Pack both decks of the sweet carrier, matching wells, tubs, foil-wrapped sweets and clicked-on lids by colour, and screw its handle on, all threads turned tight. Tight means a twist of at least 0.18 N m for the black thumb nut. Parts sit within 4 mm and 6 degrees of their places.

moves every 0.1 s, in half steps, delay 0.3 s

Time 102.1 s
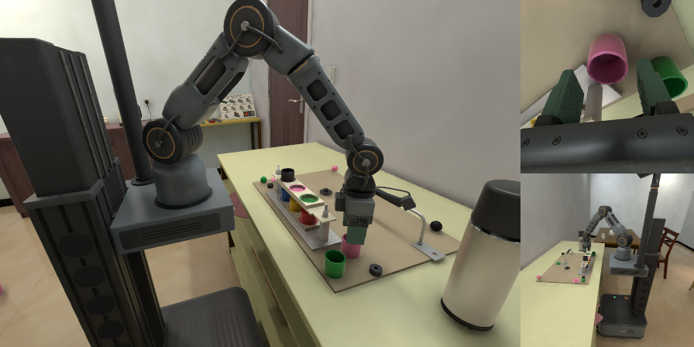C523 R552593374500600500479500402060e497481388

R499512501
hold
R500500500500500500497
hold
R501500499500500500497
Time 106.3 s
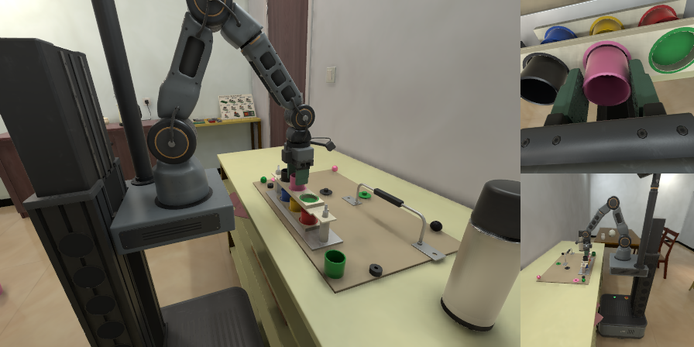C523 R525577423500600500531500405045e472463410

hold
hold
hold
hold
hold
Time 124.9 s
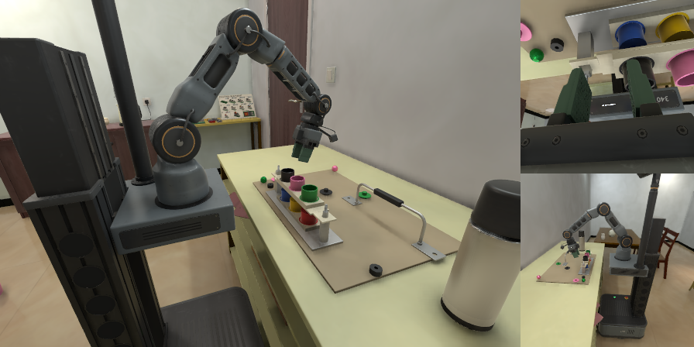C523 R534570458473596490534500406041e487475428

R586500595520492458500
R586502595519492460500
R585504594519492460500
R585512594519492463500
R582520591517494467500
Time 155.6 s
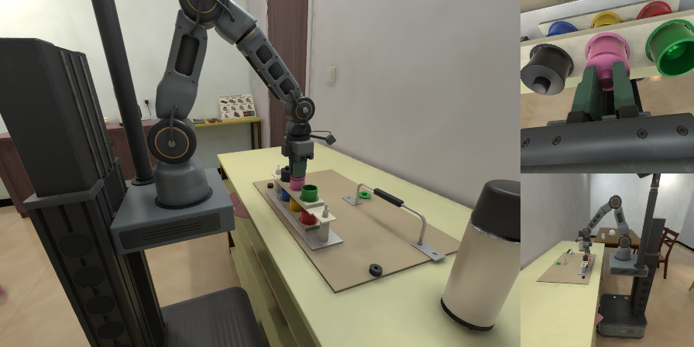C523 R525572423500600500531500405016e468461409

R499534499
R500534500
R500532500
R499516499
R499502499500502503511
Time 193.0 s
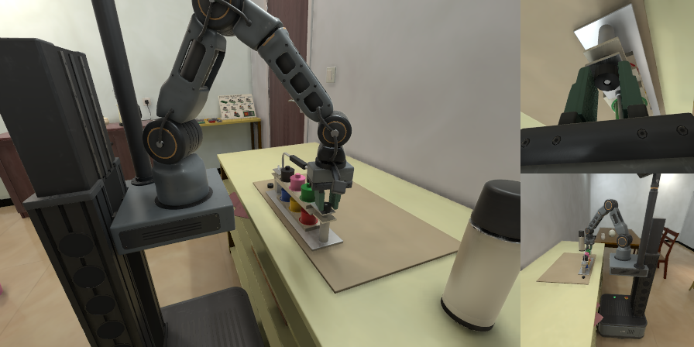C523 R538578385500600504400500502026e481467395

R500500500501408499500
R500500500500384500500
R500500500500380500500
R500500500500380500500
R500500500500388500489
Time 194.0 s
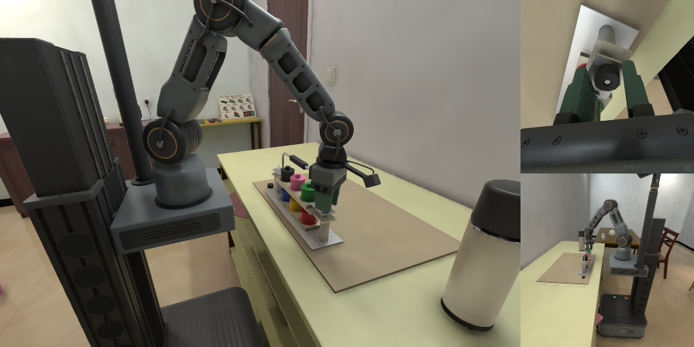C523 R538578385497600502441500419033e482468395

R500500500500620500500
R500500500500620500500
R500500500500614500510
R500500500500572500507
R500500500500520500500
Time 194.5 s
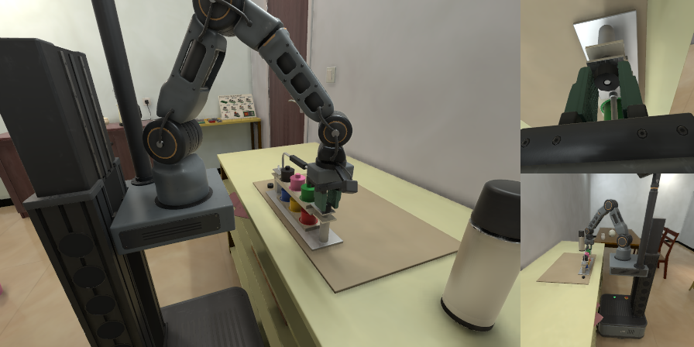C523 R538578385499600503402500481025e482467395

R500500500500456500500
R500498500500408500500
R500500500500384500500
R500500500500380500500
R500500500500378500500
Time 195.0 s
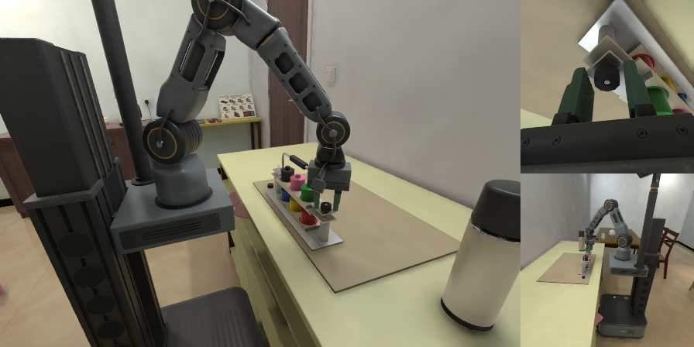C523 R538578385501600504402500522032e481467395

R500500500500388500489
R500500500501428501500
R500500500501480501500
R500500500500544500500
R500500500499592499500
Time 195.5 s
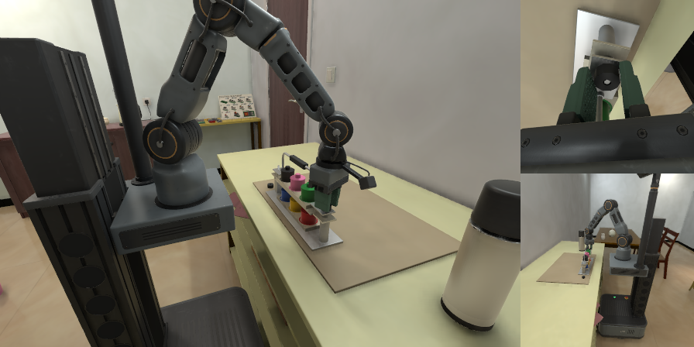C523 R538578385498600502433500426026e482467395

R500500500500616500500
R500500500500616500500
R500500500500588500500
R500500500500558500500
R500500500500542500500
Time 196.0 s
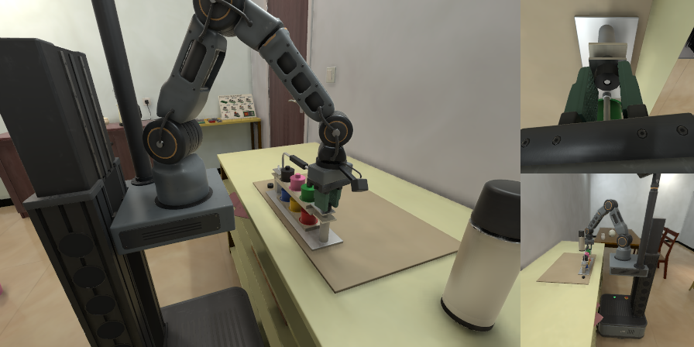C523 R538578385498600503408500460025e482467395

R500500500500540500500
R500500500500540500500
R500500500500538500510
R500500500500524500507
R500500500500500500500
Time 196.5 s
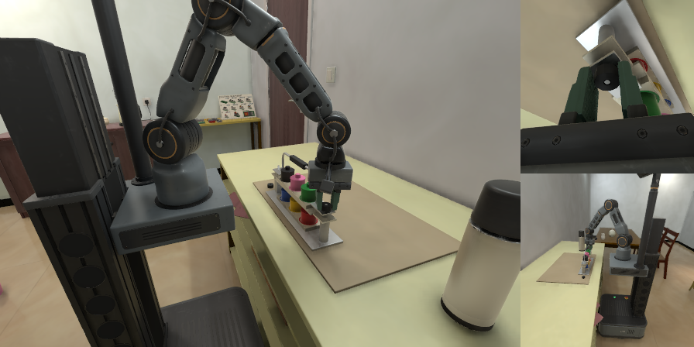C523 R538578385501600504401500517025e481467395

R500500500500452500500
R500500500500408500500
R500500500500384500500
R500500500500380500500
R500500500500380500500
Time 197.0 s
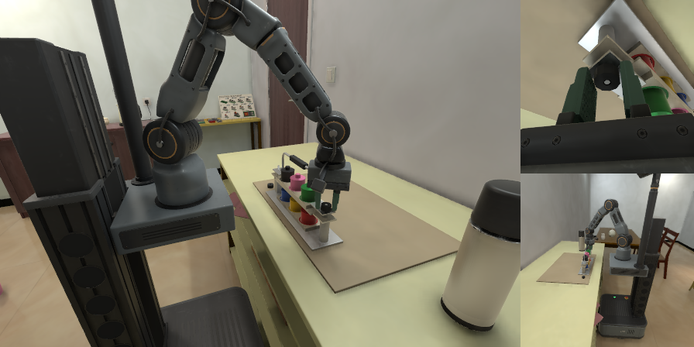C523 R538578385501600504402500521033e481467395

R500500500500388500489
R500500500500428500500
R500500500500472500500
hold
hold
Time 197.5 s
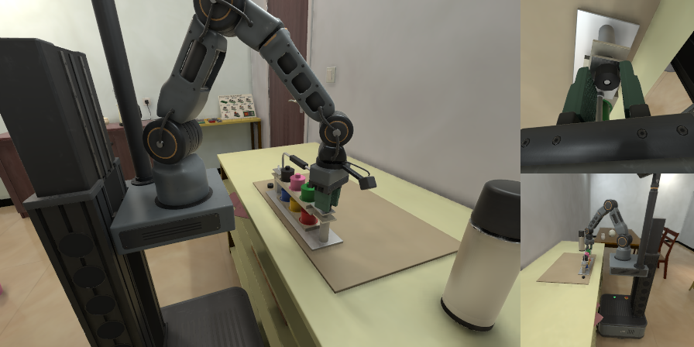C523 R538578385497600502433500426027e482468395

R500500500500548500500
R500500500500598500500
R500500500500620500500
R500500500500620500500
R500500500500620500500
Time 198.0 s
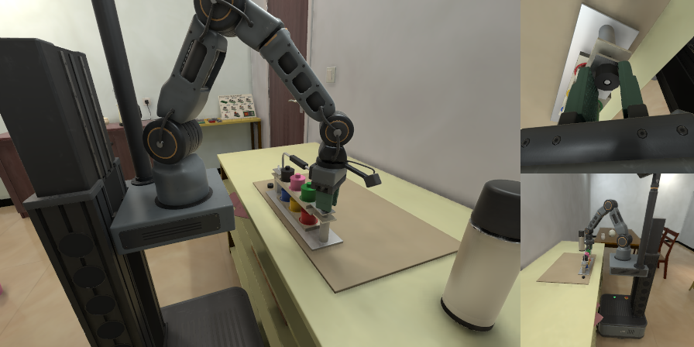C523 R538578385497600502433500425026e482468395

R500500500500612500510
R500500500500572500507
R500500500500522500500
R500500500500458500500
R500500500500408500500
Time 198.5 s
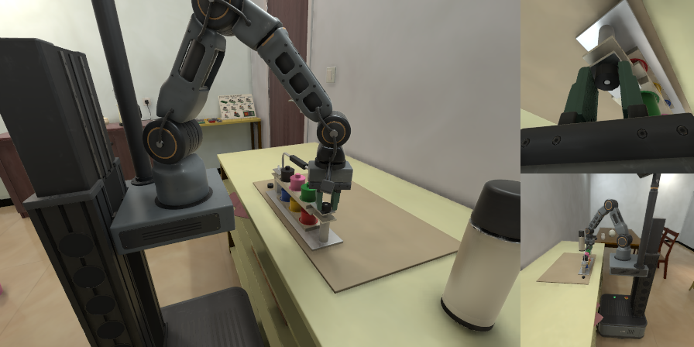C523 R538578385501600504402500522026e481467395

R500500500500384500500
R500500500500380500500
R500500500500380500500
R500500500500388500489
R500500500500428500500
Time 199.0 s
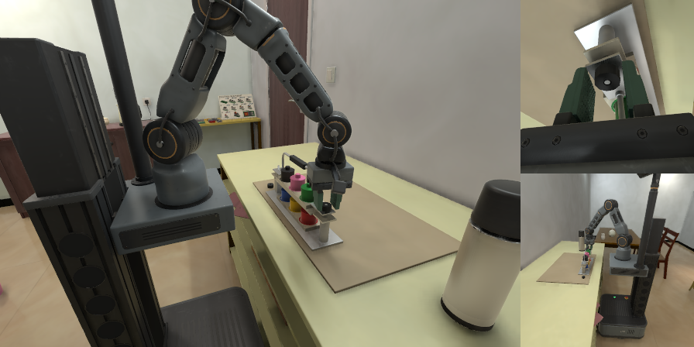C523 R538578385499600504402500480033e482467395

R500500500500480500500
R500500500500544500500
R500500500500592500500
R500500500500616500500
R500500500500620500500
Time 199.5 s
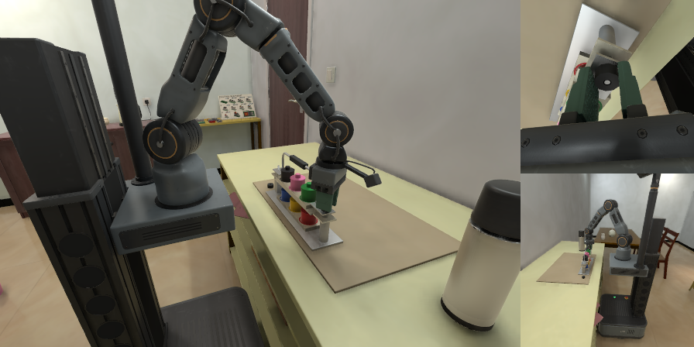C523 R538578385497600502441500420025e482468395

R500500500500620500500
R501498499499612501508
R501498499499572501500
R500498500500520500500
R500498500500456500500
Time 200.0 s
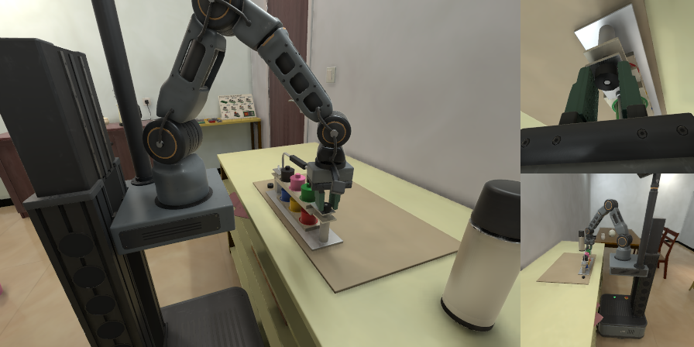C523 R538578385501600504400500503025e481467395

R500498500500408500500
R500500500500386500500
R500502500501380501500
R500500500501380501500
R500500500500388500489
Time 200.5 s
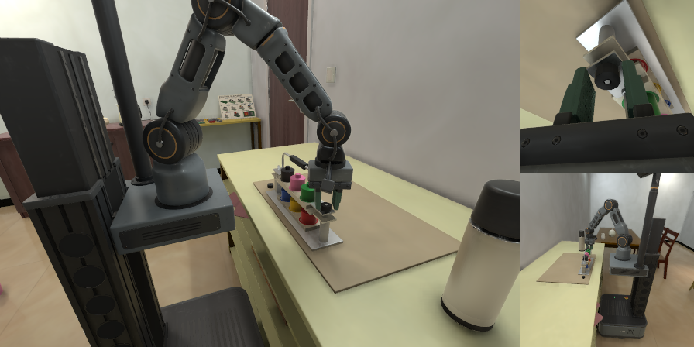C523 R538578385500600503400500502033e481467395

R500500500500428500500
R500500500500480500500
R500500500500544500500
R500500500500592500500
R500500500500616500500
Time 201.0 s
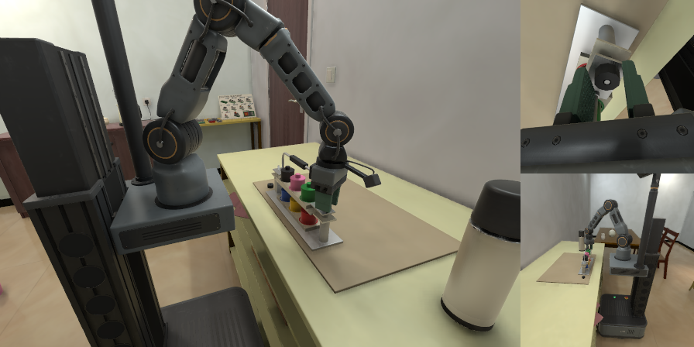C523 R538578385497600502440500420033e482468395

R500500500500620500500
R500500500500620500500
R500500500500610500510
R500500500500572500507
R500500500500520500500
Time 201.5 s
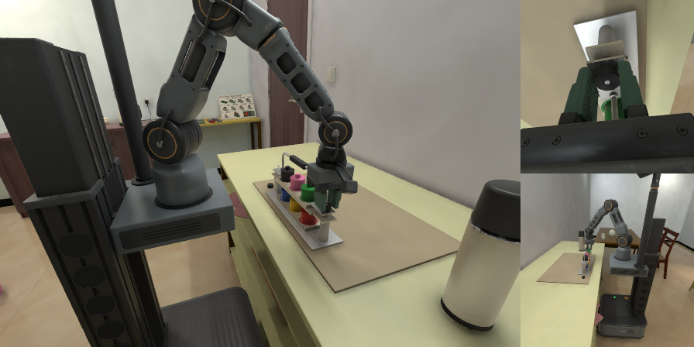C523 R538578385499600504402500482026e482467395

R500500500500456500500
R500500500500408500500
R500500500500386500500
R500500500500382500500
R500500500500380500500
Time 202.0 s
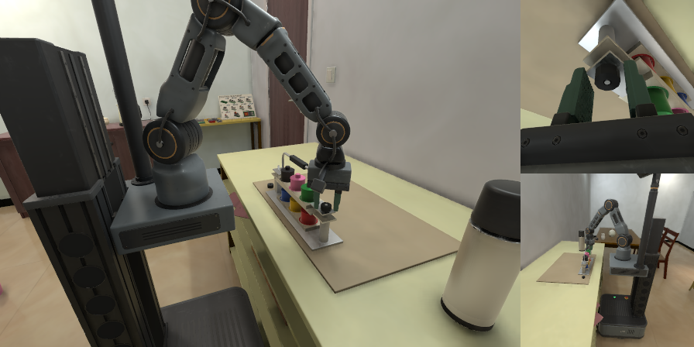C523 R538578385501600504402500522035e481467395

R500500500500388500489
R500500500500428500500
R500500500500480500500
R500500500500542500500
R500500500500592500500
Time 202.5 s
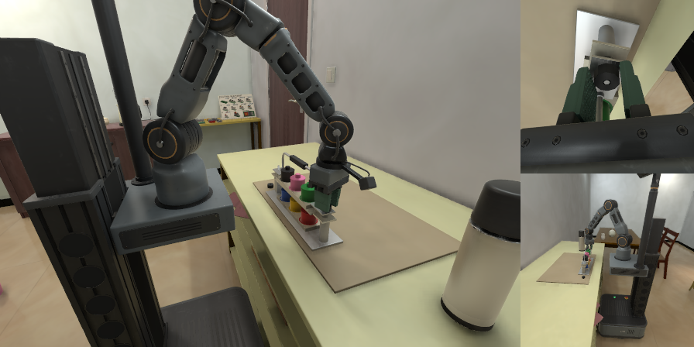C523 R538578385498600503432500427025e482468395

R500500500500616500500
R500500500500620500500
R500500500499620501500
R500500500499612501510
R500500500500572500508
